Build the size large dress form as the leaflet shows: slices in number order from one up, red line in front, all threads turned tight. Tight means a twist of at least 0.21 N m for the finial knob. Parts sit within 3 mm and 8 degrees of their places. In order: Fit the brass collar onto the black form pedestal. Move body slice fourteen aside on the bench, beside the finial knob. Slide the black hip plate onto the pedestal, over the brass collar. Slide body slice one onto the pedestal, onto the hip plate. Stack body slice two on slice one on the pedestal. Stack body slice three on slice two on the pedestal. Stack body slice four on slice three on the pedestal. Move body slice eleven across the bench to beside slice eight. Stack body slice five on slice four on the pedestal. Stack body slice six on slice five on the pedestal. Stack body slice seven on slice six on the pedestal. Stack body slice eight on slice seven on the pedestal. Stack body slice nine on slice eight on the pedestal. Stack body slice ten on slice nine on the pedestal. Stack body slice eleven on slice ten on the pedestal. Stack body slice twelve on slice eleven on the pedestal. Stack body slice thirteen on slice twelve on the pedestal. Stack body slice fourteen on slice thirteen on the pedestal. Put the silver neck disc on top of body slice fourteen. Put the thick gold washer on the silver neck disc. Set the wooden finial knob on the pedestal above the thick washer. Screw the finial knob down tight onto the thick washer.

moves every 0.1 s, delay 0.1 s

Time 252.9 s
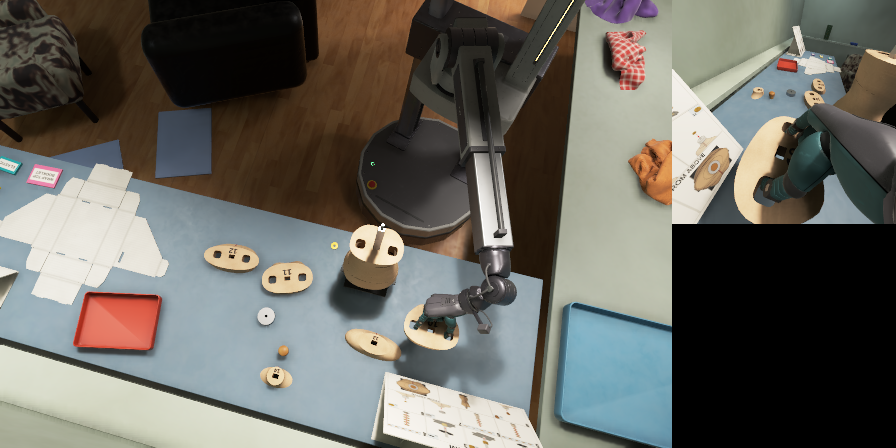C570 R567813286486587453404500529038t516505623i516585623m507532570r492529565l483531556e600770330

R485450518501499500500
R486450516501499500500
R487449515
R488449514501500500500
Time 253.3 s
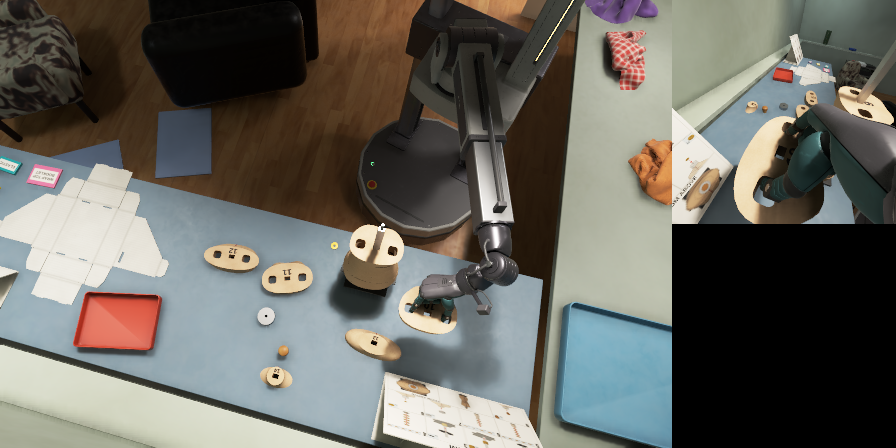C570 R561791294487588454404500527039t516505623i516585623m507532570r492529565l483531556e594751338

R489449514501499500500
R489447513501499500500
R489447512501499500500
R489447512501499500500
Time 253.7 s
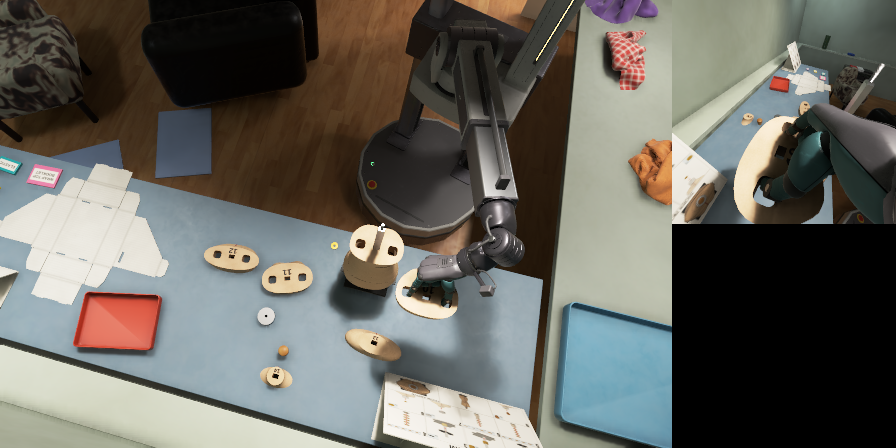C570 R556769300488589455403500526039t516505623i516585623m507532570r492529565l483531556e590731343

R488448514
R486450517501499500500
R484453520
R479459526
